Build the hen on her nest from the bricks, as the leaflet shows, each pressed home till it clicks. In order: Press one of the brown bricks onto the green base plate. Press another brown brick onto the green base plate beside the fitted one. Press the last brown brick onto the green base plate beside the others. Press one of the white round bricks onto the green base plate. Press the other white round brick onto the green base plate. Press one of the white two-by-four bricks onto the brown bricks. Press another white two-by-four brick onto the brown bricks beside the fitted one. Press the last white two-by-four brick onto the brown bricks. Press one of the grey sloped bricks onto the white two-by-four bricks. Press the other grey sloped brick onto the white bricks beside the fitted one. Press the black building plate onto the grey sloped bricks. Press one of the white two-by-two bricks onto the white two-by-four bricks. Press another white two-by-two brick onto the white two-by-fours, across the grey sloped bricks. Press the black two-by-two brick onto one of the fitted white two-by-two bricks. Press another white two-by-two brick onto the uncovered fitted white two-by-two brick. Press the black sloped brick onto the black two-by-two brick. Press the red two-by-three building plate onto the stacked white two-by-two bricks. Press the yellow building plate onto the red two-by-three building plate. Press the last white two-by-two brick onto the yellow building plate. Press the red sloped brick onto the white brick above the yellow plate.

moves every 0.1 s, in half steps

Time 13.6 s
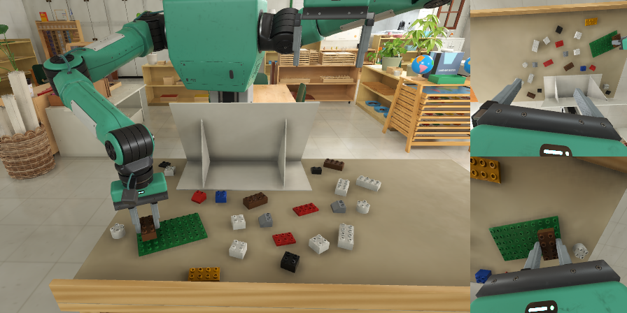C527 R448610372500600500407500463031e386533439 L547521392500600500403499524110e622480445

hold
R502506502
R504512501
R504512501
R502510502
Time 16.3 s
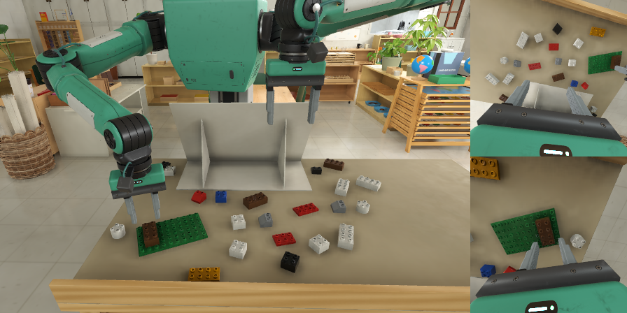C527 R445604377499600500405499470043e382530440 L529554390500600500400500495078e612482432

R443458583500522500500 L456598516500478502500e463522457
R440470589502522500500 L461596523498478500500e465522459
R440480593502522500500 L466598530498478500500
R437482595502522500500 L467598536500476502500e471556462
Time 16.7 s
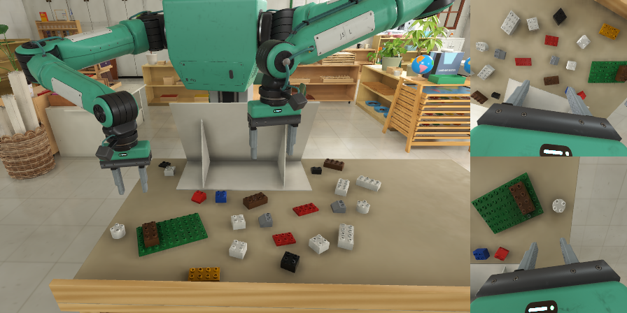C527 R432598396500600499401499486047e362525451 L521576394501600500403501478078e604487423

R438484593502520500500 L469596540500476502500
R438484593500522500500 L472594543500478502500
R437486595500522500500 L472590543500478500500
R435486595502522500500 L477584539500476500500
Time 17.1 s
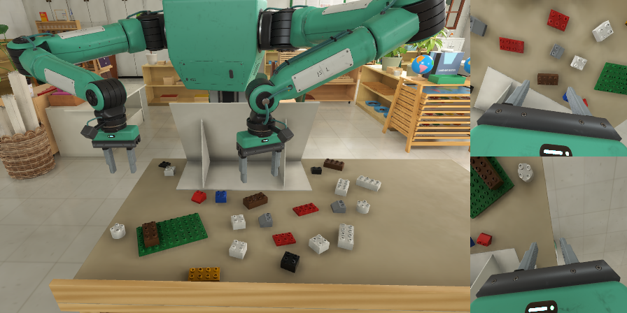C527 R419595416500600499400500502047e345523467 L514596403500600500408501461078e598498416

R438488591502522500500 L482570530500478502500e471536478
R442490587502522500500 L489552521500482502500
R452498573502520500500 L495526511500488500500
R465504554502518500500
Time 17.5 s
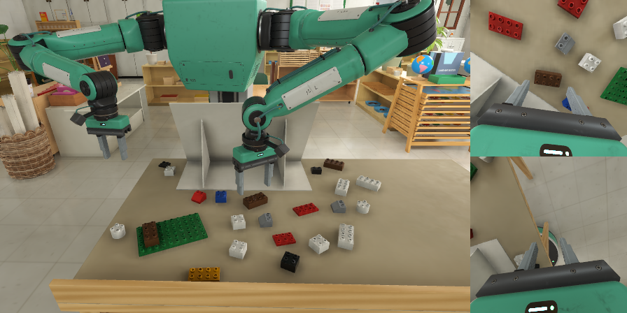C527 R407593433500600500402500518047e333522484 L512606407500600500413500450078e593505412

R482506530500512500500e487494526
R495502511e499494504
hold
hold
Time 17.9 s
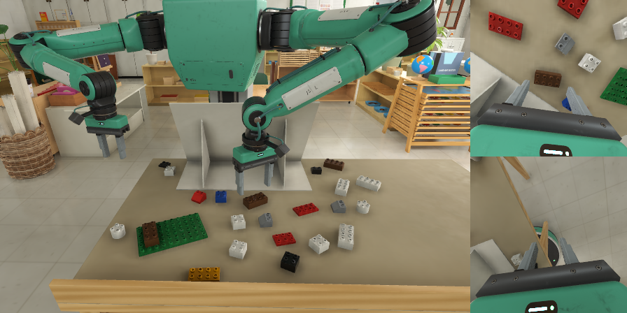C527 R406594435500600500402500521047e331521488 L512606406500600500413500451078e593504412

hold
hold
hold
L502498502
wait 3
L500498502
hold
hold
L504518501e502524500
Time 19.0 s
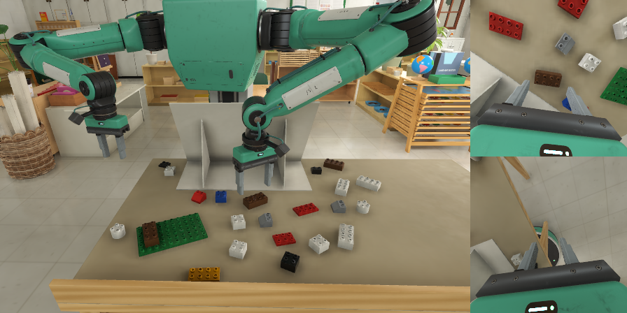C527 R406594435500600500402500521047e331521488 L512606406500600500413500451078e593504412

Re500498498 L506536499498500500500e508546503
L506540499
L502532500
L500522500
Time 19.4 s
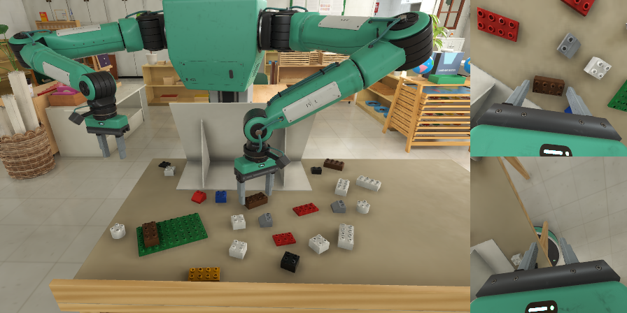C527 R406594435500600500402500521047e331520488 L513614406500600500413500451078e594512413

L500514502
L500506502
hold
hold
L500498502500500500471
